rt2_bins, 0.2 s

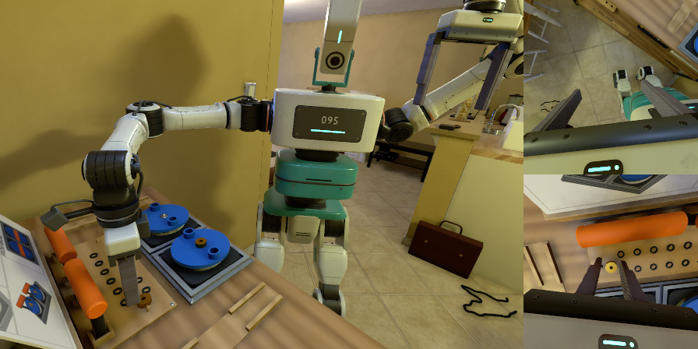R 503 -427 859, 0 0 -100, -83 -55 0, 38. L 294 220 1249, 0 0 -100, 0 -100 0, 128. Base. Camera 866 -182 1272, -93 0 -37, -3 100 7

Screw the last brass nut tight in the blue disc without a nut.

0 123 133 126 129 128 75 179 128 128 128 128 128 128 0 128 128 128
